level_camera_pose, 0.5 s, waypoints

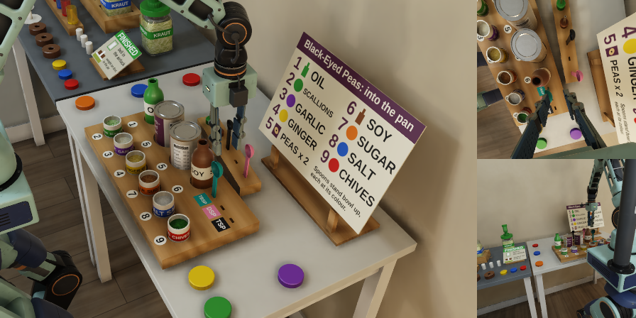R 16 775 950, 0 100 0, 89 -1 46, 35. Base. Camera 951, 3 65 76, 100 -5 0
R504694487500600500589499546035 B500500500

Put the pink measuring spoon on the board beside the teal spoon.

R517695501500600500591500541035
